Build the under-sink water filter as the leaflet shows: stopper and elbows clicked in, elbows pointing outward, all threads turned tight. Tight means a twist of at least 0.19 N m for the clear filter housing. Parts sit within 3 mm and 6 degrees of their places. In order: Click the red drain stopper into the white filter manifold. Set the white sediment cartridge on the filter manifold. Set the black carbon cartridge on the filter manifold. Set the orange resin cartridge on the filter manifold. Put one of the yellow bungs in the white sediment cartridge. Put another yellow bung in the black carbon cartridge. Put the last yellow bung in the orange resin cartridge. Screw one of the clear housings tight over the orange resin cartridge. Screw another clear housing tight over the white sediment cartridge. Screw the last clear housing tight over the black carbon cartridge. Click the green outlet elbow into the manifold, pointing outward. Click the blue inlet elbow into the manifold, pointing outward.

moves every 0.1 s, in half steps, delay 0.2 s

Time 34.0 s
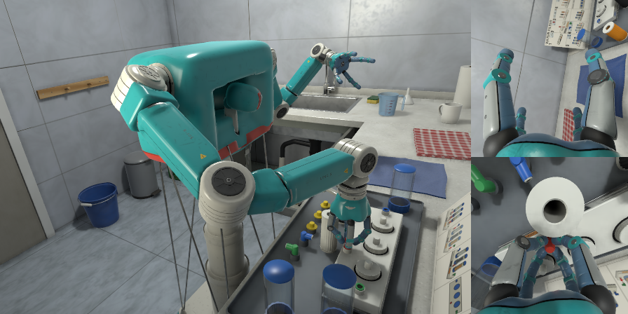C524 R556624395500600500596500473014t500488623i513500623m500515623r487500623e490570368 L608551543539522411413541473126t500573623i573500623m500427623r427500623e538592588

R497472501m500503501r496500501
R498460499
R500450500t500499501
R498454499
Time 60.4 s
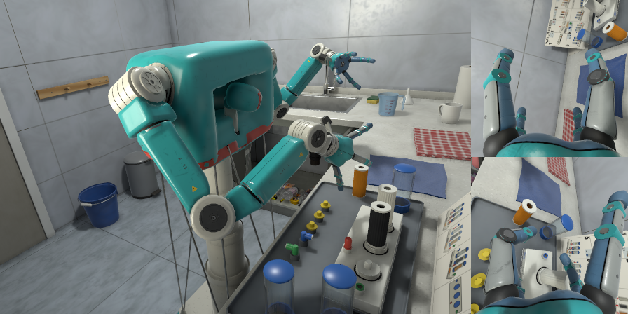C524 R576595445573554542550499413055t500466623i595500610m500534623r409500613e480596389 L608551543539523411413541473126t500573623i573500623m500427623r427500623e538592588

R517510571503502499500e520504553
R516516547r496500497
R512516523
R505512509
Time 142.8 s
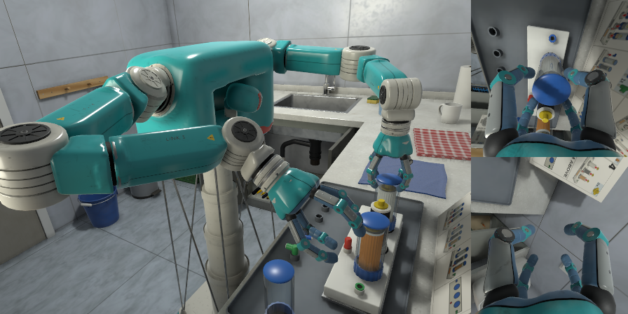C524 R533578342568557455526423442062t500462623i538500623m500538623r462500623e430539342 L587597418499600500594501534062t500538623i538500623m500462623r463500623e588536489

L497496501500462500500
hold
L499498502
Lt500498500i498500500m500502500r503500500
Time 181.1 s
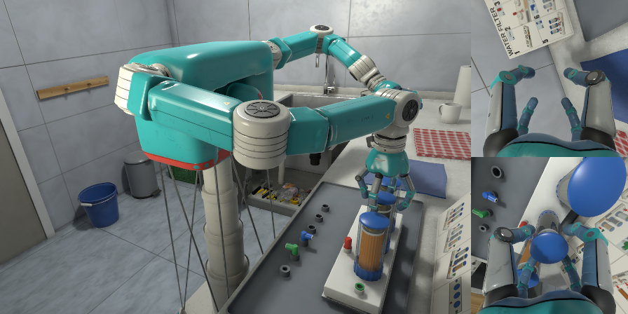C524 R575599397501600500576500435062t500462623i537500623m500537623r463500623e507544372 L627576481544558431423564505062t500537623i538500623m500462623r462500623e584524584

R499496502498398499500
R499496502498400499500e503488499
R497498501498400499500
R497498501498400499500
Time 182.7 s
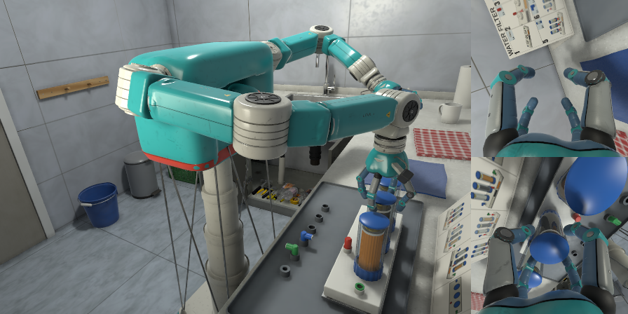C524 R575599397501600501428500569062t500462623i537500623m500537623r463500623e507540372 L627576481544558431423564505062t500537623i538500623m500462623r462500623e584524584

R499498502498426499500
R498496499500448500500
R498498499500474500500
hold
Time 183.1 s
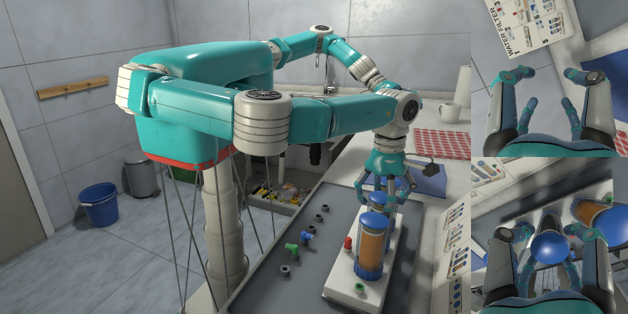C524 R575599397501600500401500513062t500462623i537500623m500537623r463500623e507539372 L627576481544558431423564505062t500537623i538500623m500462623r462500623e584524584

hold
Rt500505500i495500500m500495500r505500500
hold
Rm500495500r505500500
Rt500505500i495500500m500499500r501500500
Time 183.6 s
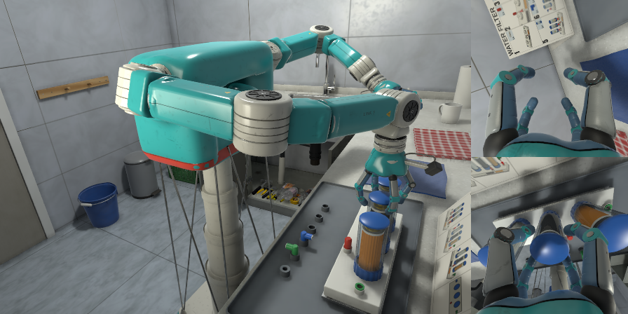C524 R575599397500600500400500506060t500463623i537500623m500537623r463500623e507539372 L627576481543558431423564505062t500537623i538500623m500462623r462500623e584524584

Rt500504499i494500498m500493498r506500498
Rt500509498i486500496m500485496r514500496
Rt500514495i480500492m500478492r522500492
Ri480500494r521500493
R499496502500508500500
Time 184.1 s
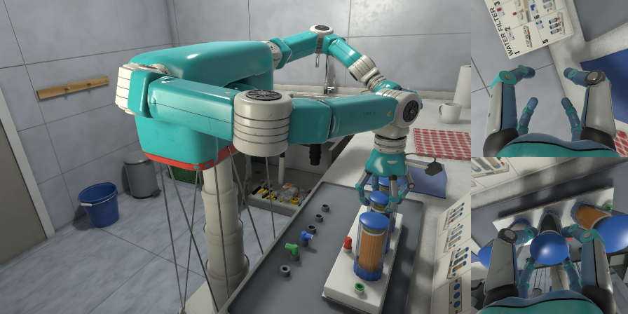C524 R575599397500600500400500506052t500467623i532500623m500533623r467500623e507539372 L627576481543558431423564505062t500537623i538500623m500462623r462500623e584524584

R499496502500530500500i481500494m500480493
R499496502500556500500
R499496502502582501500
R499496502502600501500
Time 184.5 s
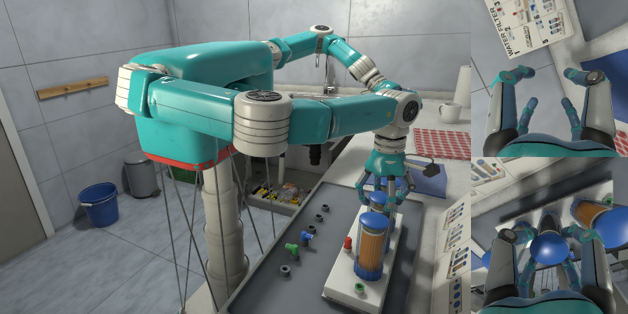C524 R575599397500600500401500516051t500468623i532500623m500533623r467500623e507539372 L627576481544558431423564505062t500537623i538500623m500462623r462500623e584524584

R499496502502608501500e500500500
R499496502502608501500
R499496502500608500500
R499496502500606500500
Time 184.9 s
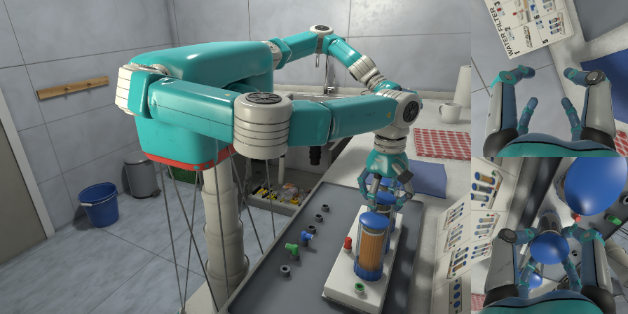C524 R575599397500600500444500583051t500468623i532500623m500533623r468500623e507540372 L627576481543558431423563505062t500537623i538500623m500462623r462500623e584524584

R499496502503606499500
R499496502503608499500e500502500
R499496502502608501500
R499496502502608501500
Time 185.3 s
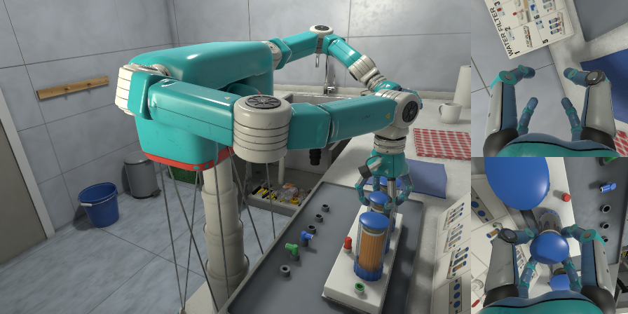C524 R575600397500600500512500599051t500468623i532500623m500532623r468500623e507542372 L627576481544558431423564505062t500537623i538500623m500462623r462500623e584524584

R499496502503606499500
R499498502503606499500e499502497
R500498500503608499500
R500496500502608501500
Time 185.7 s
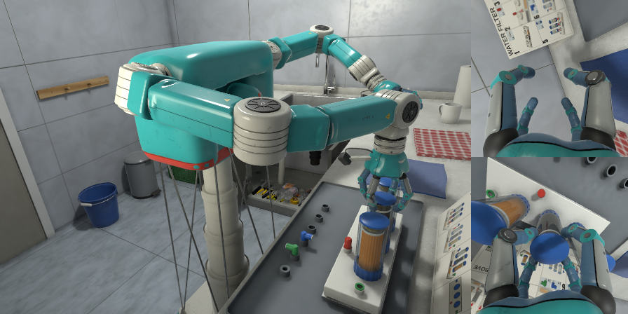C524 R575600397500600500586500551051t500468623i532500623m500532623r467500623e507543372 L627576481543558431423564505062t500537623i538500623m500462623r462500623e584524584

R500496500502606501500
R500498500501608498500
R500496500501608498500
R500496500502606501500e499504502
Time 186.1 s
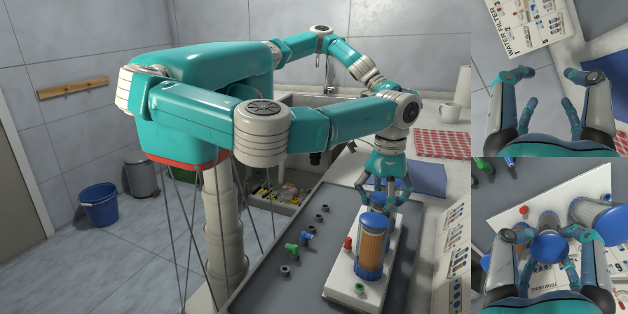C524 R575600397500600501596500472051t500468623i532500623m500532623r468500623e507544372 L627576481544558431423564505062t500537623i538500623m500462623r462500623e584524584

R500498500502606501500
R500498500501608498500
R500496500501608498500e500508500
R500496500500598500500
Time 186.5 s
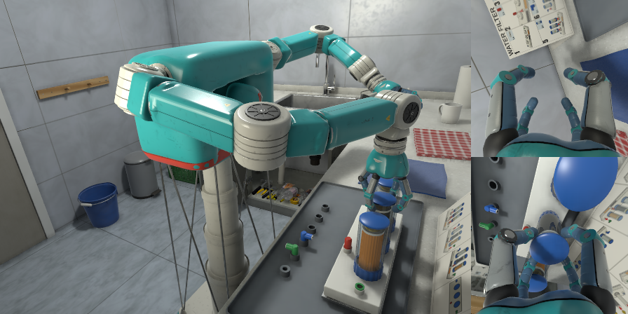C524 R575600397500600501545501411051t500468623i532500623m500532623r467500623e507545373 L627576481544558431423564505062t500537623i538500623m500462623r462500623e584524584

R500496500500584500500
R500496500501568498500
R497496501501556498500
R498496499500546500500e500502500
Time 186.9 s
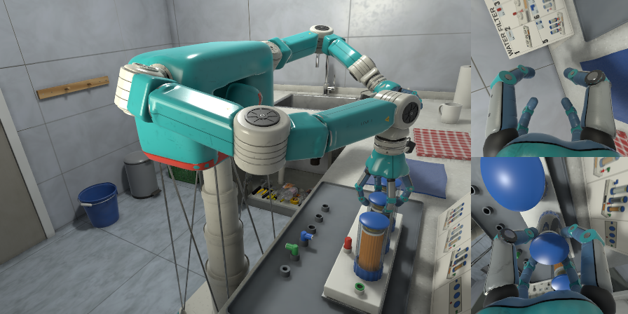C524 R575600397500600500484500401051t500468623i532500623m500532623r467500623e507547373 L627576481543558431423564505062t500537623i538500623m500462623r462500623e584524584

R500496500500536500500
R499496502500526500500
R497496501500514500500
hold
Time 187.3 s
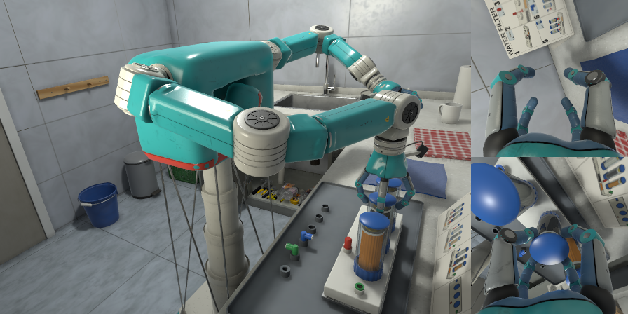C524 R575600397500600500449500414052t500468623i532500623m500533623r467500623e507548373 L627576481543558431423564505062t500537623i538500623m500462623r462500623e584524584

hold
Rt500511497i483500495m500483495r517500495
R500496500500500500500t500505499i493500498m500493498r507500498
Rt500499500i501500500m500501500r499500500
Rt500498500i502500500m500502500r498500500
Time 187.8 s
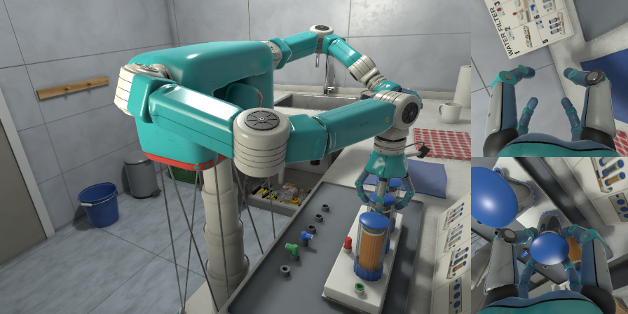C524 R575600397500600500447500415052t500468623i532500623m500533623r467500623e507548373 L627576481544558431423564505062t500537623i538500623m500462623r462500623e584524584

R497496501t500497500i503500500m500503500r498500500
R497492501t500497500i503500500m500503500r498500500
R497478501r498500500
R495462502500498500500t500504500i496500500m500496500r504500500
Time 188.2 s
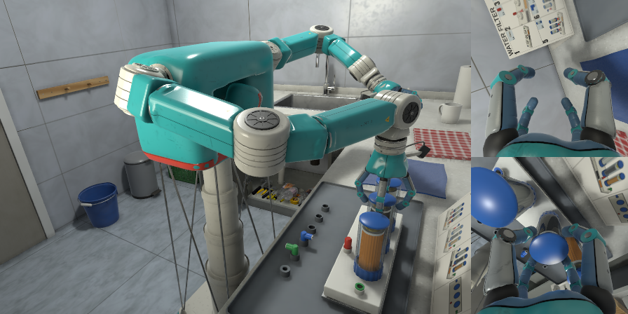C524 R575600397500600500447500415057t500465623i534500623m500535623r464500623e507548373 L627576481544558431423564505062t500537623i538500623m500462623r462500623e584524584

R474450504499488497500t500512500i489500500m500488500r512500500
R447448505499478497500t500504499i494500499m500494499r506500499e470480458
R417474509498470499500t500501500i498500500m500498500r502500500e450494445
R396508513498462499500t500504500i496500500m500495500r504500500
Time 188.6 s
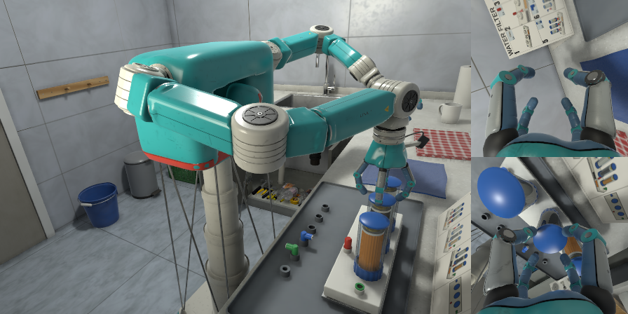C524 R573593397501600500450500413052t500468623i532500623m500533623r467500623e505545371 L627577481543558431423563505062t500537623i538500623m500462623r462500623e584524584

R389532514498460499500t500506499i493500498m500492498r507500498
R390542512498460499500t500502500i498500500m500498500r502500500
R394554512498460499500t500502500i497500500m500497500r503500500
R403562511497462501500t500506498i491500497m500492497r508500497
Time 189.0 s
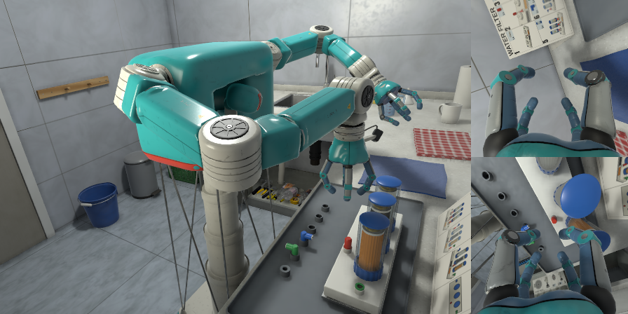C524 R555592399502600499472500404043t500472623i528500623m500528623r472500623e492548358 L627576481543558431423563505062t500537623i538500623m500462623r462500623e584524584

R416574511497462501500t500501500i499500500m500498500r501500500
R432582509498462499500t500505498i492500497m500492497r508500497
R458574505498470499500t500499501i500500501m500500501r499500501
R481562503498478499500t500505499i493500498m500493498r507500498e484520502
